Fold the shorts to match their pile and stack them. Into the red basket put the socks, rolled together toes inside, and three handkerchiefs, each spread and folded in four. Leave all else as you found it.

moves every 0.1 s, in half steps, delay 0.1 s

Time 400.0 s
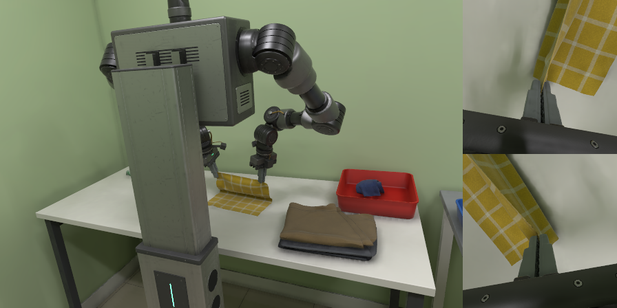C517 R522635568488598516578499562002e579560522 L472636596525596512460522411002e395552597

R510500515503464495500 L509500516497500503500
R510500515503464495500 L510500518497500503500
R512500514503464495500 L510498518497500503500
R510500515503464495500 L508498519496500501500e516486510
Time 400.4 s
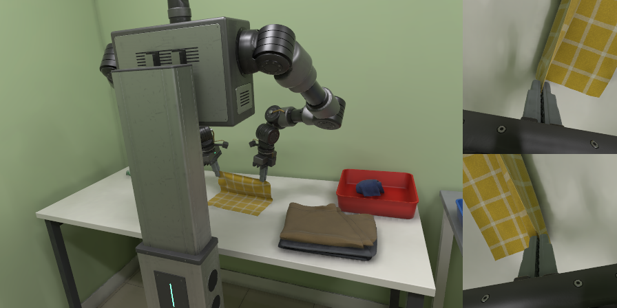C517 R524635571487598515561495579002e581556525 L474636600524597510459519411002e398551598

R512502514503464495500 L508500519496500501500
R510500515503464495500 L508500519496500501500
R510500515503464495500 L507500518495500504500
R510500515502464493500 L507498518
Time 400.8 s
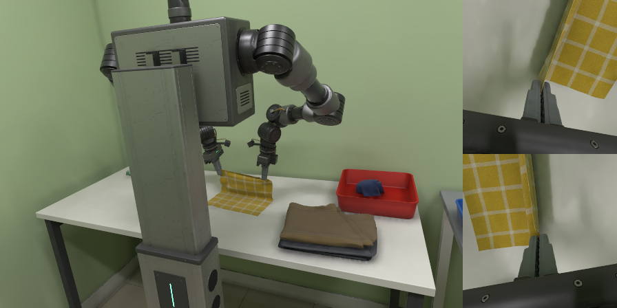C517 R525634575487598515540492591002e581553527 L476636603523597507459516410002e401549600

R511502509502474496500 L505500512498500501500
R507500505 L501500507
hold
hold
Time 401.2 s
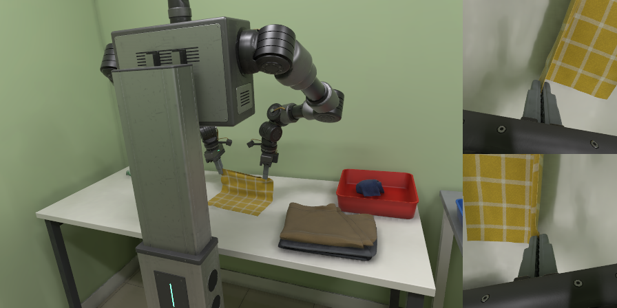C517 R526634576487598514526490596002e581551529 L477636605522597505459514410002e404548600

hold
hold
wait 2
R492506478503500497500 L487504482504500499500
R482512457506500495500 L476508462510500497500
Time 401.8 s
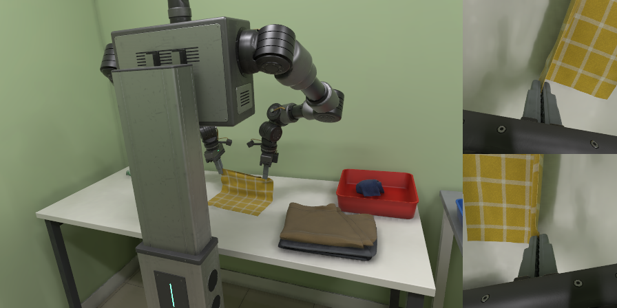C517 R526634576487598514526489596002e582551529 L477636605522597506459515410002e403549600

R476516444509500495500 L469512448513500494500
R476514447510500494500 L468512449515500493500
R480518451508500494500 L473516455513500494500
R482524460506500495500 L476520465512500495500
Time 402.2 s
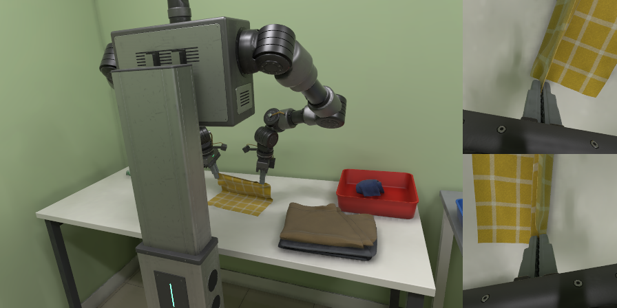C517 R521637566490597521525483595002e582556524 L472638595526595515460525412002e394553596

R486528465505500496500 L478524471510500497500
R487526466506500498500 L480524470510500497500
R486526465507500496500 L480524470510498497500
R486526465506500495500 L479524468510498497500
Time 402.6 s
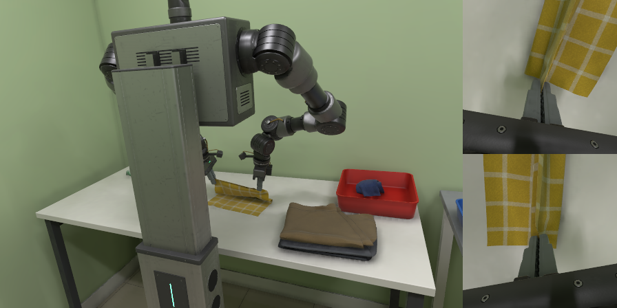C517 R518642560491597525525478594002e581561519 L469643589528594521460531414002e389558591

R487530466506500495500 L480530470509500495500
R490534472506500495500 L484534474510500494500
R491538474507500496500 L485536479510500494500
R492536475506500498500 L483532480510500497500e485514482
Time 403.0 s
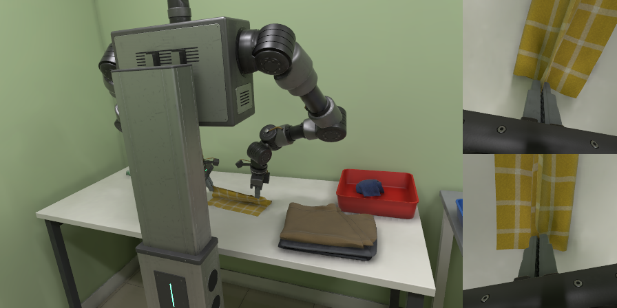C517 R515648554494596529524473593002e580565515 L466649584532591526462538416002e384562586

R496524483503500497500 L488522486
R499510490
L496502501
hold
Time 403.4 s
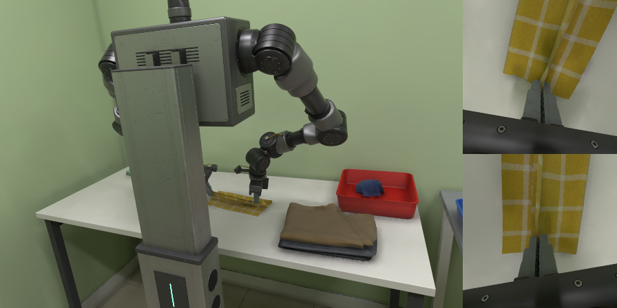C517 R514651552495595530523472593002e580567513 L465652582532590529462540417002e383563585

hold
hold
R496514485503502497500 L492508491506498498500
R489524475507502496500 L489518483507498496500
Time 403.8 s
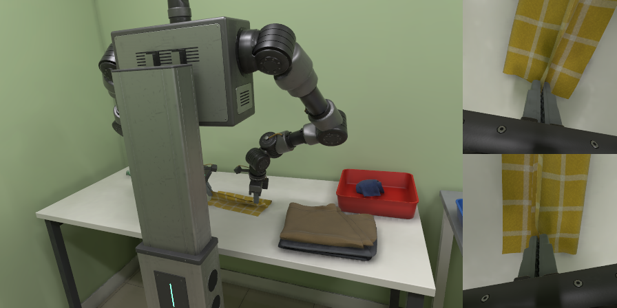C517 R514651552495595531524471593002e580567513 L465652581533590529462541417002e383563585

R487528469507500496500 L483524480510500497500
R489524475507500496500 L486522486510500497500
R496518485 L491514492
hold
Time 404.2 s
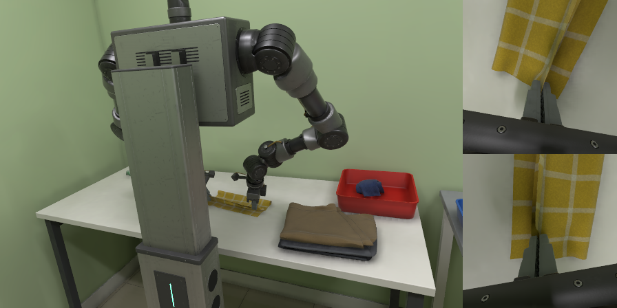C517 R512656548496594535523467591002e579569511 L463656578535587534463546419002e382566582

R503502497 L497502503
L496502501
hold
hold
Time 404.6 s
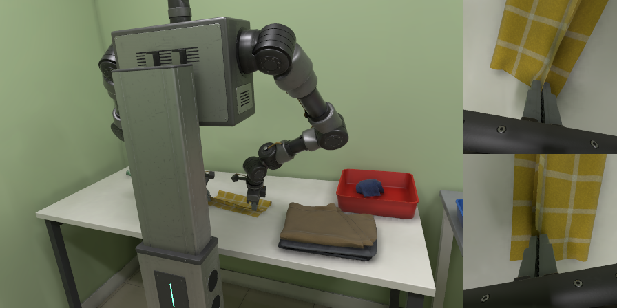C517 R512656548496593535523466591002e579569511 L463656578535587534463546419002e382566582

R499498493499500498520 L495496497503500500520
R498496488 L492492494
R497494487 L489490491
R497494490 L494490490
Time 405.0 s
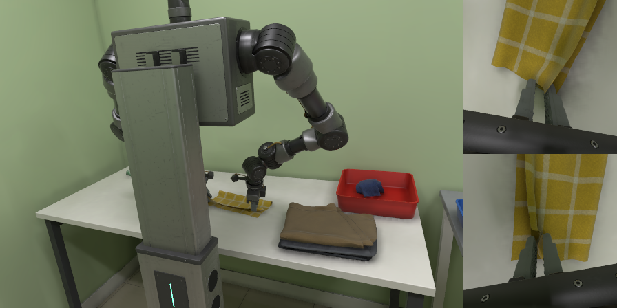C517 R512656547497594535523467591018e579569510 L462655577535587535463547420021e382566581

R496496493 L498494491
R497498497 L499498496
hold
hold
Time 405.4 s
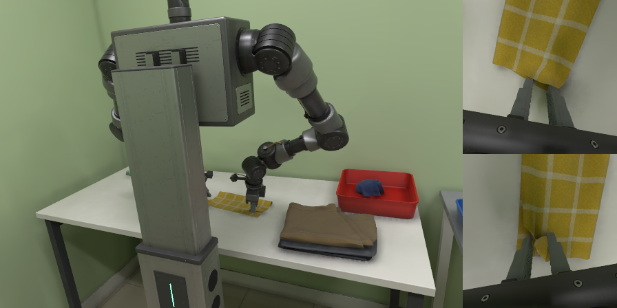C517 R511655545497594535523467591022e579570510 L461654576535587535463547420022e381566581

hold
R503502479 L491498486
R505504456 L483494470
R508504438 L477488460
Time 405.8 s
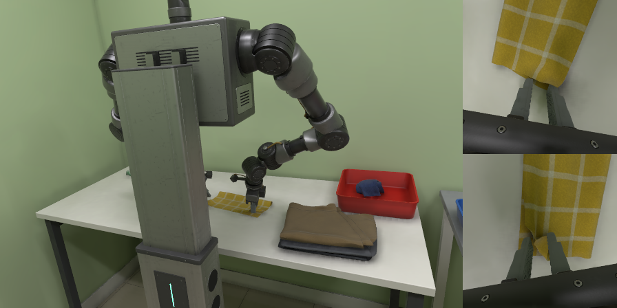C517 R511655542497594535523467591022e580570509 L460654574535587535463547420022e380566580

R508500438 L478480461
R507484452497506503500 L481474471496500501500e485490504
R501468473492510506500 L487468482493500504500
R501460486489512509500 L491464492491498505500
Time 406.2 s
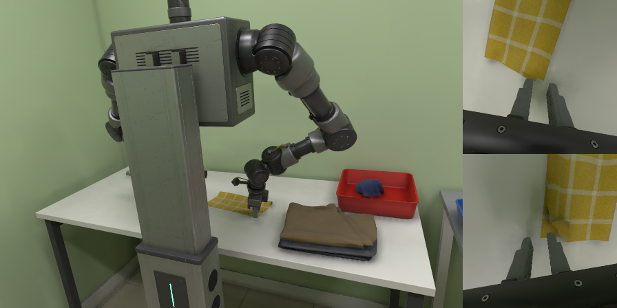C517 R513653533497594534526468591022e583569506 L456650568535588534463546419022e377566580

R501462489491510508500 L492466491491500505500
R502474490494508505500 L494478492494500502500
hold
hold
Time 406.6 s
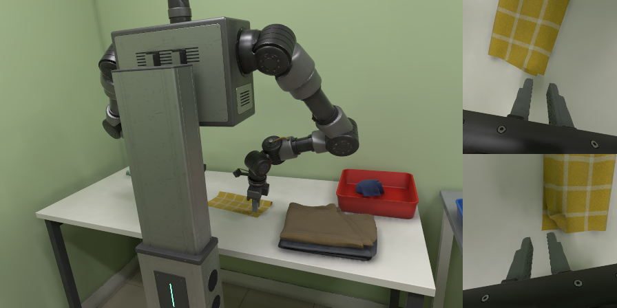C517 R513647531494595529533474591022e584572499 L455645566532590530462541417022e374563582

hold
hold
hold
R499500514495488497488e485504513
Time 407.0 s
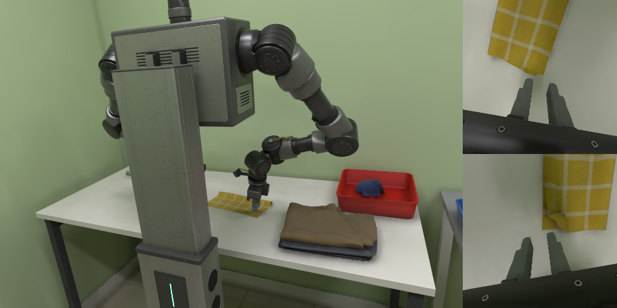C517 R513647531494596529533474591022e584572499 L455645566532590529462541417022e374563582

R499500527488476495500e470504539
R500500537482468491500e462498561
R502500537479468491500
R501500536479468491500
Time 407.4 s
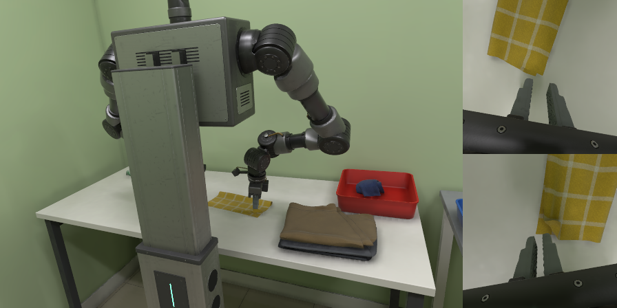C517 R513647536494598520517481597010e580572505 L455645566532590530462541417022e374563581

R501500536481468493500e469470578
R500510534482470491500e470464580
R501520536482470491500e468462580
R501528536482468491500e461466572
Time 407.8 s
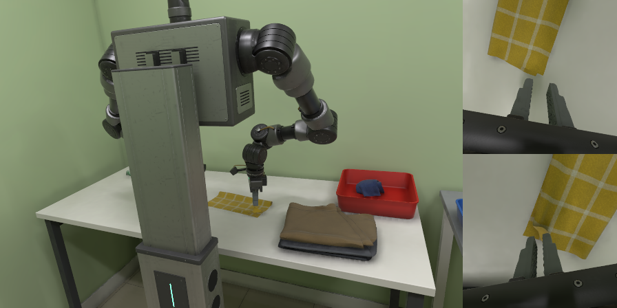C517 R513648543497600507495493600010e574567519 L455645566532590530462541417022e374562581

R503526534482470491500e458474559
R501514523488482495500
R501504507
R502500499500498500500
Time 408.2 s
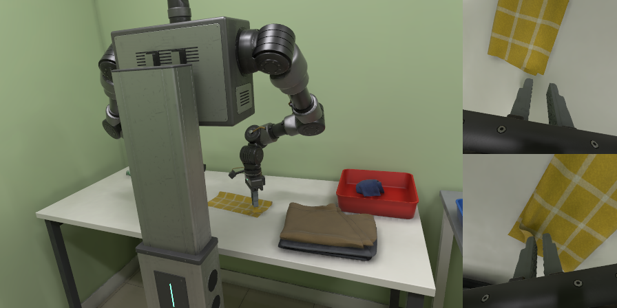C517 R513653548501600496479504598010e566562531 L455645566532590529462541417022e374563581

hold
hold
hold
hold
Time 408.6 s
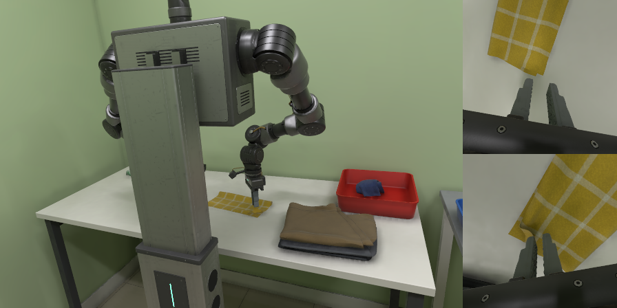C517 R513653548501600497478503598010e566562531 L455645566532590529462541417022e374563581

R495500512
R491500521
R493510519
R498522507
